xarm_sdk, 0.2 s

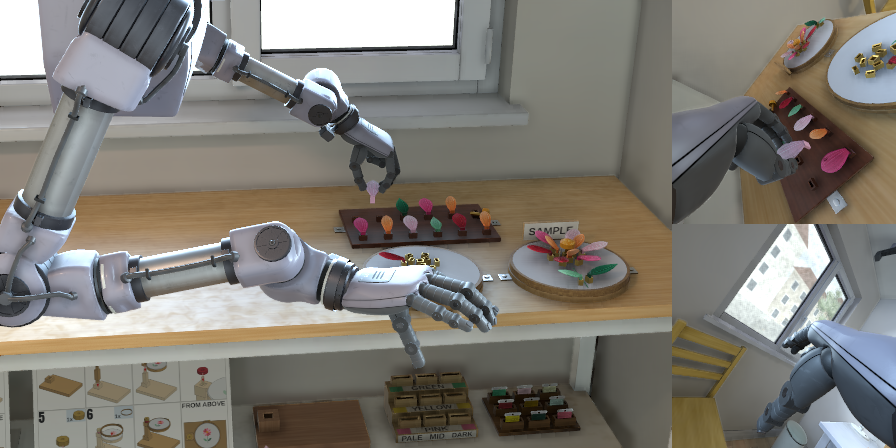R 406 -235 252, 67 -20 -71, 67 -25 70, 96, tips 15 -12 123, 26 105 124, 5 106 125, -16 106 122, -40 102 103. L 352 628 103, 0 15 -99, -100 0 0, 22, tips 15 -28 124, 22 -64 125, 5 -65 125, -12 -42 56, -28 -40 51. Base. Camera 237 -1428 930, 2 91 -41, 100 -1 2
right.set_servo_cartesian([405.7, -235.1, 251.9, 135.5, -1.7, 71.5])
right.set_gripper_position(850)
right.move_thumb(15.0, -12.0, 123.1)
right.move_index(25.9, 105.4, 124.4)
right.move_middle(5.0, 106.3, 125.3)
right.move_ring(-16.1, 106.2, 121.7)
right.move_little(-39.7, 102.0, 103.2)
left.set_servo_cartesian([352.0, 627.8, 102.7, -179.8, 8.8, -90.2])
left.set_gripper_position(192)
left.move_thumb(15.0, -27.9, 123.9)
left.move_index(22.0, -64.2, 125.2)
left.move_middle(5.0, -64.9, 124.9)
left.move_ring(-11.7, -42.0, 56.4)
left.move_little(-27.6, -39.6, 51.3)
base.move(0.0, 0.0, 0.0)

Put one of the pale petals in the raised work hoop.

right.set_servo_cartesian([405.8, -235.6, 252.3, 135.5, -1.7, 71.5])
left.set_servo_cartesian([383.7, 581.2, 103.8, -179.7, 10.3, -96.7])
left.set_gripper_position(62)
left.move_thumb(17.3, -49.7, 116.5)
left.move_index(21.0, -53.8, 121.5)
left.move_middle(5.0, -55.0, 120.9)
left.move_ring(-11.4, -41.2, 57.0)
left.move_little(-27.4, -39.7, 51.2)
base.move(0.1, 0.3, 0.0)
